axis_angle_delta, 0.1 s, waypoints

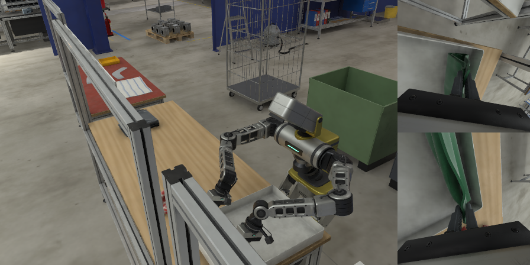R 611 6 913, 48 -2 -88, 88 -3 48, 10. L 620 244 915, 48 -2 -87, 87 -3 48, 7. Base. Camera 1115 918 1977, -40 -76 -51, -87 49 -6

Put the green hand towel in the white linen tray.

right position: -1.3 0.0 -1.0; rotation: 0.00 1.00 0.00 1.5; gripper: 0.8
left position: -1.4 0.0 -1.1; rotation: -0.01 1.00 -0.01 1.5; gripper: 0.5
base: 0.0 0.0 0.0
